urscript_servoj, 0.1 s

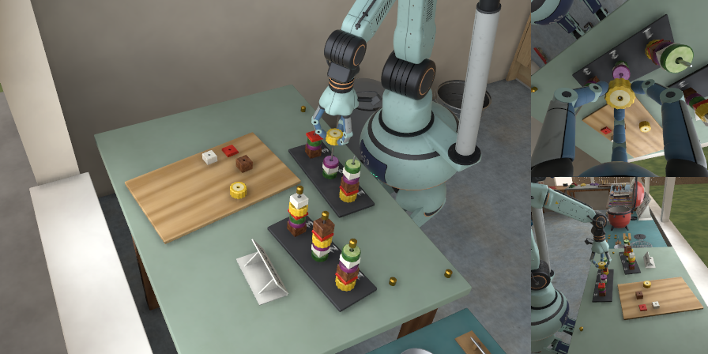R joints -24 -11 124 -6 60 -3, 270 117 157, -3 -2 -100, 87 50 -4, 38, tips 0 -26 146, 24 14 146, -24 13 146. Torso joints 191. Base. Camera 927 1045 1054, -32 -65 -69, -90 43 2
servoj([-0.4260, -0.1995, 2.1665, -0.0971, 1.0461, -0.0512])
rq_move(187)
set_thumb([0.000, -0.026, 0.146])
set_index([0.024, 0.014, 0.146])
set_middle([-0.024, 0.013, 0.146])
set_torso([0.191])
set_base([0.000, 0.000, 0.0000])

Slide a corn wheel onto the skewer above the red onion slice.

servoj([-0.4158, -0.1418, 2.2370, -0.1043, 0.9157, -0.0465])
rq_move(215)
set_thumb([0.000, -0.019, 0.144])
set_index([0.015, 0.007, 0.142])
set_middle([-0.015, 0.008, 0.143])
